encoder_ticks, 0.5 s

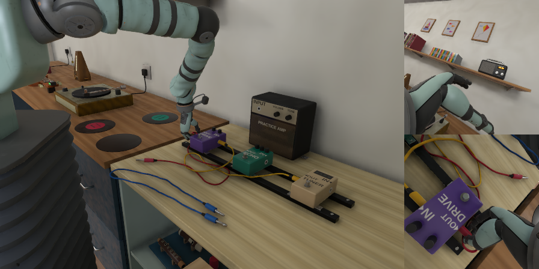R joints 53 76 -93 89 86 -48 -83, 404 -489 799, 47 -53 -71, -45 54 -71, 6, tips 10 29 104, 16 49 105, 2 47 105. L joints 28 43 -23 118 65 -20 66, 486 72 1175, 12 -98 -14, -91 -5 -41, 81, tips 13 10 103, 18 -89 104, 3 -89 105. Torso joints 319. Camera -629 -481 1234, 92 -2 -39, -3 -100 0
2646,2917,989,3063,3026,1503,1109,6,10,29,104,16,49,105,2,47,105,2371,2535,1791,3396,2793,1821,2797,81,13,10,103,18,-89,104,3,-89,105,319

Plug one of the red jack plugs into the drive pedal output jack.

2635,2937,984,3078,3016,1510,1107,0,17,62,87,16,26,94,4,36,99,2366,2528,1797,3405,2783,1809,2805,81,13,10,103,18,-89,104,3,-89,105,319
